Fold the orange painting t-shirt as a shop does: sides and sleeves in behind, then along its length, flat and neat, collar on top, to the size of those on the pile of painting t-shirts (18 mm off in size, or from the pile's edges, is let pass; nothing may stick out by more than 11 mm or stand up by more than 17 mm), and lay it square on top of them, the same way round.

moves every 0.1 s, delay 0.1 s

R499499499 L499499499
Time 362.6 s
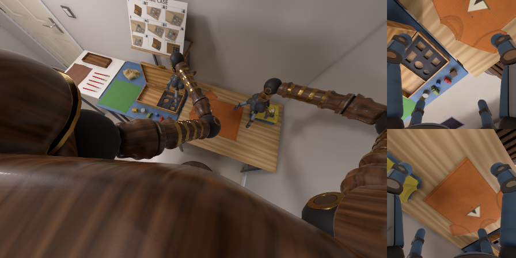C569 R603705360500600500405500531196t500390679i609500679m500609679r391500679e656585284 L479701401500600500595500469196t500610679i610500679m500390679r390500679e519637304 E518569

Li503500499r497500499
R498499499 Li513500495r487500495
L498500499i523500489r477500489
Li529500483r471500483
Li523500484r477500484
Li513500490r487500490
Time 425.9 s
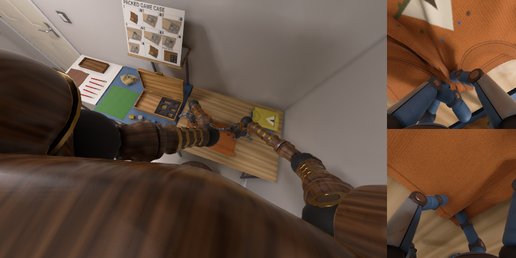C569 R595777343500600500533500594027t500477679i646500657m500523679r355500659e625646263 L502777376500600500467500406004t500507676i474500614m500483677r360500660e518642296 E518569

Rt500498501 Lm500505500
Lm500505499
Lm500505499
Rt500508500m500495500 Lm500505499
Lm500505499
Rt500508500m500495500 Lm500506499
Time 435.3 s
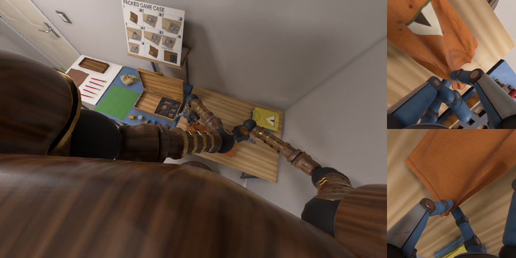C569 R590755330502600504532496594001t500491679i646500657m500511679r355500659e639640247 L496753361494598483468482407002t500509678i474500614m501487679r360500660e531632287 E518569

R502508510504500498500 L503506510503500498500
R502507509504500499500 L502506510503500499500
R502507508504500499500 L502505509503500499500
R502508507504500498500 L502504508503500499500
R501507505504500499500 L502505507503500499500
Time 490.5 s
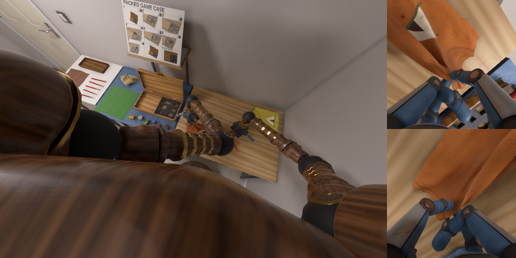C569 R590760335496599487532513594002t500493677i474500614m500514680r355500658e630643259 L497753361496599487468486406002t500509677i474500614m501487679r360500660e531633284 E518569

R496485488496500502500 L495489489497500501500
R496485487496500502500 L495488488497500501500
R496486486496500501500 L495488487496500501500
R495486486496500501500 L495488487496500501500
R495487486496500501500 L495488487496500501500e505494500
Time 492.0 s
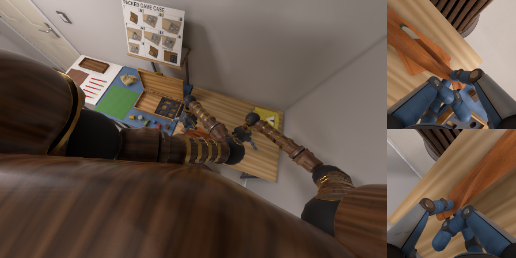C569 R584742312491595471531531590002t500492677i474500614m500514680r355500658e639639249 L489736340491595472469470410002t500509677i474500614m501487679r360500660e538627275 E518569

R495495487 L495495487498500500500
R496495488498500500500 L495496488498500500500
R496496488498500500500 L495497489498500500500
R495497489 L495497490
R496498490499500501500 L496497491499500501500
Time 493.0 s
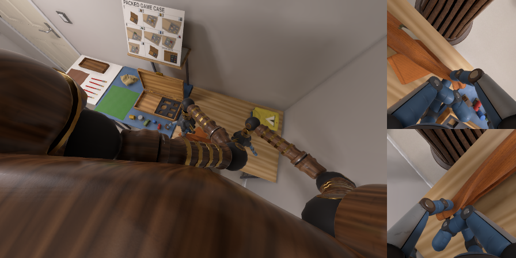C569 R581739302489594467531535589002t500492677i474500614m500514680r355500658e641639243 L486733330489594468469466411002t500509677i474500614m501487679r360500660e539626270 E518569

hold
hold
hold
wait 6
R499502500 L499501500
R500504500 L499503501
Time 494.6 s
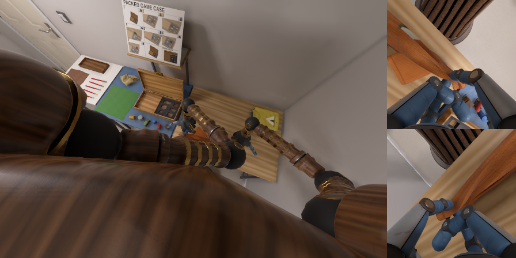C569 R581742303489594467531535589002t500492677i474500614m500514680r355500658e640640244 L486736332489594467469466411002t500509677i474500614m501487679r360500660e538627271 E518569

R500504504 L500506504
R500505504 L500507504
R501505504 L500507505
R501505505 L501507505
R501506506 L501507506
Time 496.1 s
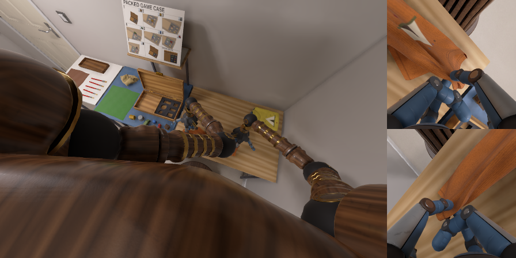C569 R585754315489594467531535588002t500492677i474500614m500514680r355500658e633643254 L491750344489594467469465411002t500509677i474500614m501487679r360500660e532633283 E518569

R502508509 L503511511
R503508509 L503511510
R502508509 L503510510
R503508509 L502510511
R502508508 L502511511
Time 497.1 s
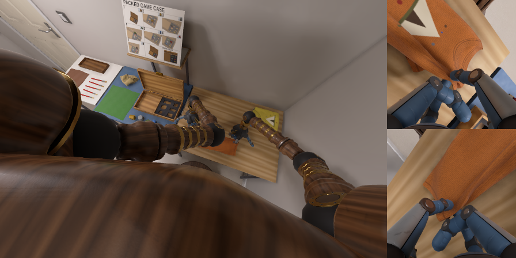C569 R589764325489594467531535588002t500492677i474500614m500514680r355500658e626645264 L495763356489594467469465411002t500509677i474500614m501487679r360500660e523638296 E518569

R502508508 L503508511
R502508508 L503508510
R501507507 L502508509e491500516
R501506507 L502507508
R502506506 L502506507
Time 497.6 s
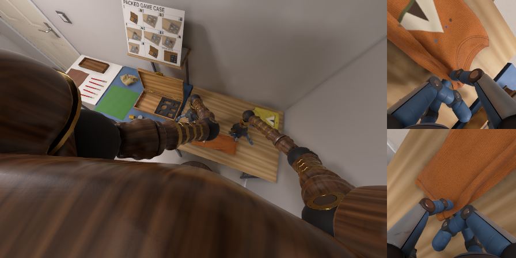C569 R591769330489594467531535588002t500492677i474500614m500514680r355500658e622645269 L497768362489594467469465411002t500509677i474500614m501487679r360500660e518639303 E518569

R501505506 L501506507
R501505505 L501506507
R500505504 L501505506
R500503504 L501504506
R500502504 L501503505
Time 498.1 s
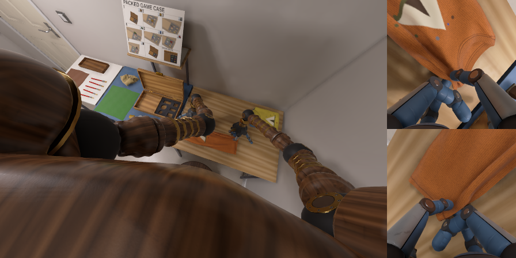C569 R592773333489594467531535588002t500492677i474500614m500514680r355500658e618645274 L499772367489594467469465411002t500509677i474500614m501487679r360500660e513640308 E518569

R501502503 L501502504
R500501502 L501501503
R500500502 L500500503
R500500502 L500500502
R500500502 L499500502
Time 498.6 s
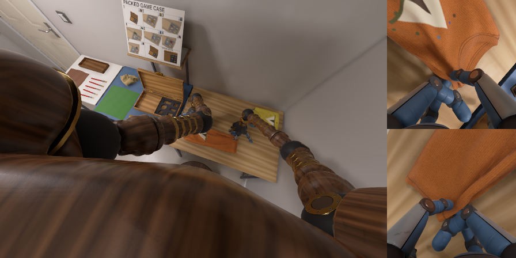C569 R593774335489594467531535589002t500492677i474500614m500514680r355500658e616645276 L500773369489594467469466411002t500509677i474500614m501487679r360500660e511640312 E518569

L499500501
R499500500 L500500501
R499500500
R499499500 L499499500
L499499500
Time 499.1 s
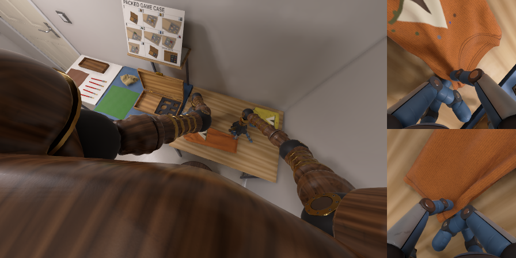C569 R593775336489594467531535589002t500492677i474500614m500514680r355500658e615645278 L500774370489594467469466411002t500509677i474500614m501487679r360500660e510640313 E518569

L499499500
hold
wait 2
Lt500510502m499495501
hold
Lt500510502m500495501
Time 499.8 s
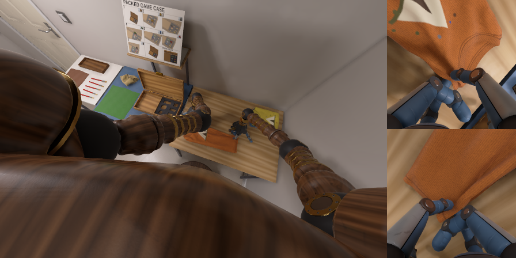C569 R593775337489594467531535589002t500492677i474500614m500514680r355500658e615645278 L500774371489594467469466411008t500513678i474500614m500486679r360500660e509640313 E518569

Lt500510501m500495500
Lm500496500
Lt500504499m500497499
Lt500498498m500499499
Lt500496497
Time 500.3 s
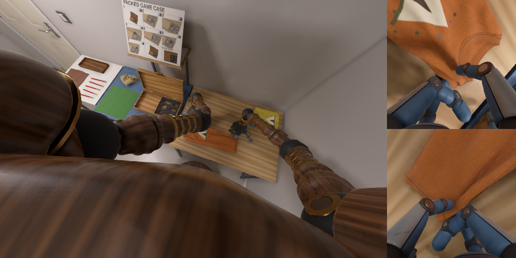C569 R593775337489594467531535589002t500492677i474500614m500514680r355500658e615645278 L500774371489594467469466411026t500525679i474500614m500480679r360500660e509640313 E518569

hold
hold
hold
Rt500490502m500505500
hold
Rt500490502
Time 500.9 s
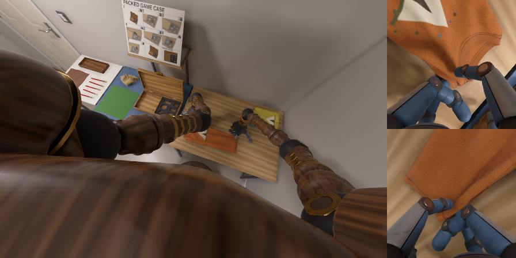C569 R593775337489594467531535589007t500488678i474500614m500514679r355500658e615645278 L500774371489594467469466411022t500521676i474500614m500480679r360500660e509640313 E518569

Rt500490502m500504500
Rt500491501
Rt500495500
Rt500500498
Rt500503497
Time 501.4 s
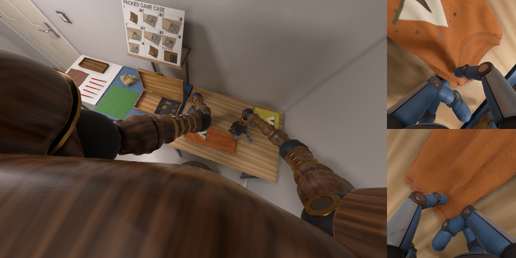C569 R593775337489594467531535589025t500475680i474500614m500519679r355500658e615645278 L500774371489594467469466411022t500521676i474500614m500480679r360500660e509640313 E518569

Rt500503497
Rt500502498
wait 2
R500499501 L499499501
R500499502501500500500 L500499502501500500500
R500499503 L500499502
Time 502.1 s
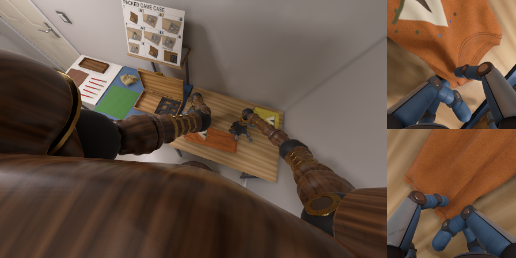C569 R593775337489594467531535589021t500479676i474500614m500520679r355500658e615645278 L500774371489594467469466411022t500521676i474500614m500480679r360500660e509640314 E518569

R500499502501500499500 L500499502502500499500
R500498503502500499500 L500498503
R500498503502500499500 L500498504502500499500
R501498504502500499500 L501499504502500499500
R501499505502500499500 L501499504502500499500
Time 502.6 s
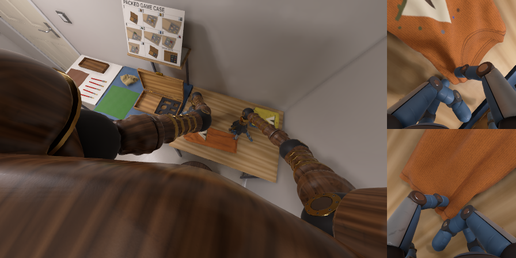C569 R594775339490595469531532589021t500479676i474500614m500520679r355500658e615645278 L501774373490595470469469410022t500521676i474500614m500480679r360500660e510640313 E518569

R501499505503500499500e500497506 L501498505502500499500
R501499505503500499500e501497505 L501498505503500499500
R501498505503500499500 L501499505503500499500
R501498506503500499500 L501499505503500499500
R501498505 L501498505
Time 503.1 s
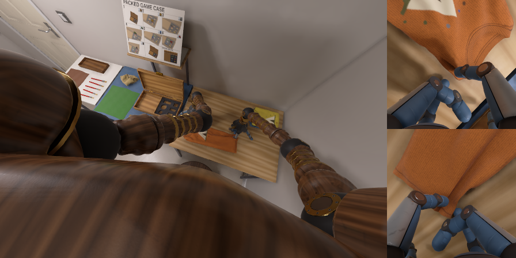C569 R595775342491596474531528591022t500479676i474500614m500520679r355500658e616644278 L502773376492596474469473409022t500521676i474500614m500480679r360500660e510639313 E518569

R500499502501500500500
hold
hold
hold
hold
R499495500 L499496501
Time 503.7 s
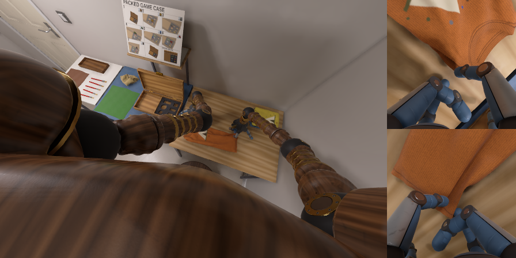C569 R595775344492597476531526591022t500479676i474500614m500520679r355500658e616644278 L503773378492597476469475409022t500521676i474500614m500480679r360500660e510639313 E518569

R499491501 L500493503
R500488502501500499500 L500489505
R500485503 L500486505501500499500
R501480504502500499500 L500482506502500499500
R501481503 L500483505502500500500
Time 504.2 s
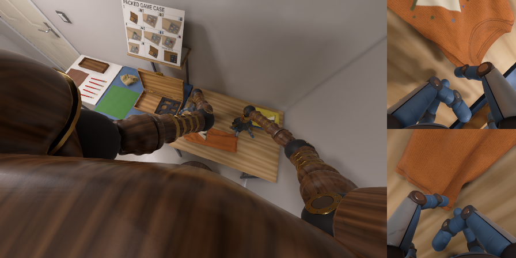C569 R596769346493597477532524592022t500479676i474500614m500520679r355500658e619643277 L503768380493597477468476408022t500521676i474500614m500480679r360500660e513638313 E518569

hold
L499498500
hold
R498499500
hold
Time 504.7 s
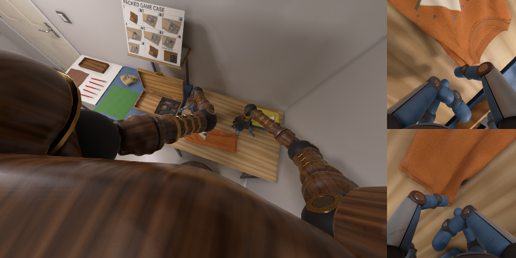C569 R596766346493597478532523592022t500479676i474500614m500520679r355500658e622642275 L503765382493597478468477408022t500521676i474500614m500480679r360500660e515636312 E518569

hold
R499491500503500499500 L499491501503500499500
R500483502505500499500 L499484504505500498500
R500476502506500498500 L500477506506500498500
R499472502506500498500 L500474505506500498500
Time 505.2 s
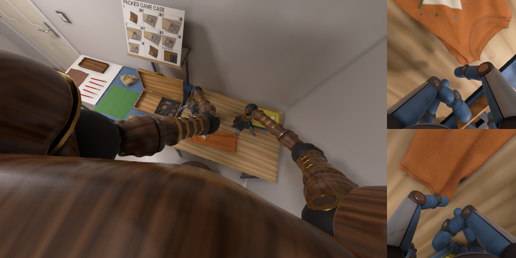C569 R596761347494598483532518593022t500479676i474500614m500520679r355500658e625641272 L503760384495598483468482407022t500521676i474500614m500480679r360500660e518635308 E518569

R497469501507500498500e518492487 L501470504507500498500e518489486
R496467500507500498500 L500468503507500498500e519488485
R494467498506500498500 L501468501506500498500e517489485
R492470497505500498500 L501470500506500498500e515491485
R492474496504500498500 L501474500505500499500e512492488
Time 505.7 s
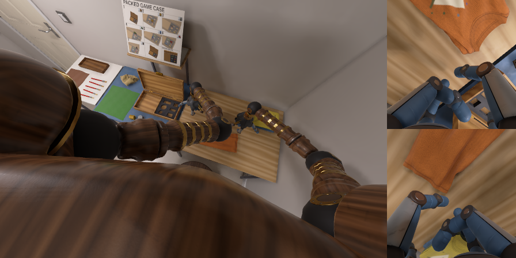C569 R595744348498600496533505594022t500479676i474500614m500520679r355500658e635637263 L505744386499600496468495406022t500521676i474500614m500480679r360500660e529630299 E518569

R492479496504500499500 L501479499503500499500e509493492
R495488497 L500488499e504496497
L499496499e500499501
R499499500 L499500499500500500500e499500502
R498499500 Le499499502
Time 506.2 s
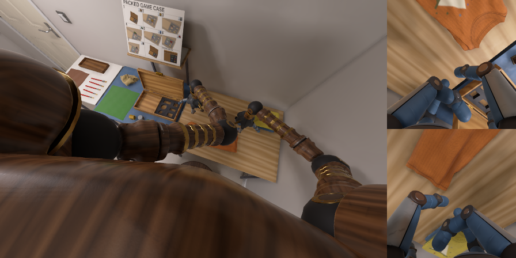C569 R593737348500600500533500595022t500479676i474500614m500520679r355500658e639636259 L505736387500600500467500405022t500521676i474500614m500480679r360500660e533627294 E518569

hold
hold
hold
Rt500491500i504500510m500505500r496500496
Rr507500506
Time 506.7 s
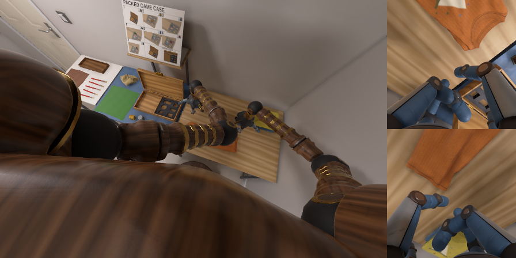C569 R593737347500600500533500595022t500478676i474500614m500520679r355500658e639636259 L505737386500600500467500405022t500521676i474500614m500480679r360500660e533627294 E518569

Rt500491500i504500510m500505500r511500509
Rt500491500i504500510m500505500r511500509
Rt500490500i505500510m500505500r511500508
Rt500488501i505500510m500505500r512500508
Rt500487503i506500510m500505500r512500507
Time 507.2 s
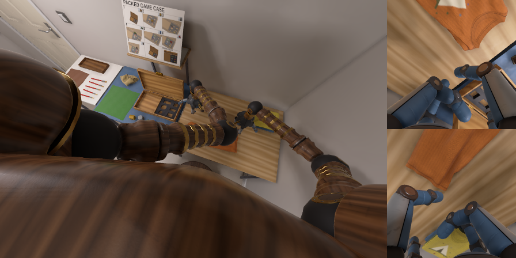C569 R593737347500600500533500595046t500462676i481500631m500527679r369500670e639636259 L505737386500600500467500405022t500521676i474500614m500480679r360500660e533627293 E518569

Ri506500509m500505500r512500507
Ri506500509m500505499r512500506
Rt500498500i507500509m500505499r513500506
Rt500499500i507500509m500505499r513500506
Ri508500509m500507500r513500505
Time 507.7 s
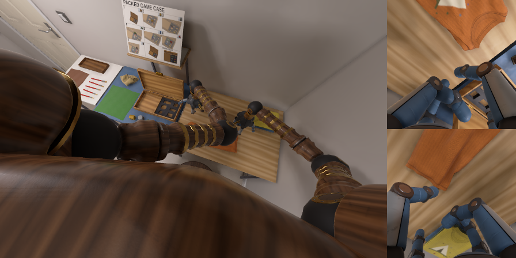C569 R593737347500600500533500595064t500451679i490500645m500534678r389500680e639636259 L505737386500600500467500405022t500521676i474500614m500480679r360500660e533627293 E518569

Ri508500509m500508500r513500505 Lt500510501m500495500
Ri508500508m500508501r513500504
Ri509500508m500509501r513500504 Lt500509500m500495500
Ri509500508m500508501r514500503 Lt500509500m500495500
Ri509500508r514500503 Lt500509500m500495500
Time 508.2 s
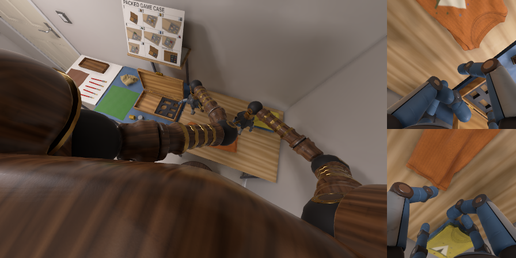C569 R593737347500600500533500595076t500450679i503500658m500546678r408500687e639636259 L505737386500600500467500405037t500532677i474500614m500475679r360500660e533627293 E518569

Ri510500507r514500502 Lt500509500m500495500
Ri510500507r514500502 Lt500509500m500495500
Ri510500507r514500501 Lt500508501m500495500
Ri511500506r514500501 Lt500508502m500495500
Ri511500506r514500500 Lm500495499
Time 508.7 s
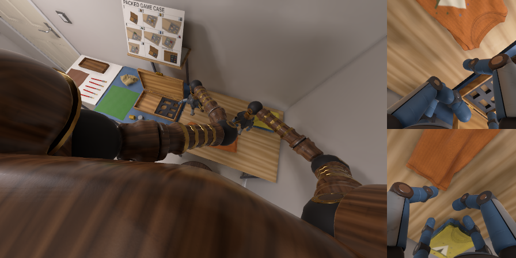C569 R593737347500600500533500595080t500450679i517500669m500550679r430500690e639636259 L505737386500600500467500405059t500546678i474500614m500468678r360500660e533627293 E518569

Ri511500505r514500500 Lm500495499
Ri511500505r514500499 Lm500494500
Ri512500505r514500499 Lm500492501
Ri512500504r514500498 Lm500492501
Ri512500504r514500498 L498499500m500492501e492512496
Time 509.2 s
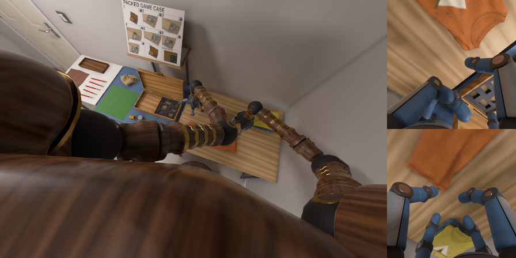C569 R593737347500600500533500595080t500450679i534500677m500550679r451500690e639636259 L505737386500600500467500405071t500550679i474500614m500459678r360500660e533627293 E518569

Ri512500503r513500497 Lm500492501e484523490
Ri512500503r513500497 Le480526489
Ri513500503r513500496 Lm500497500e479525490
Ri513500502r513500496 Le478525491
Ri513500502r513500495 Le477524493
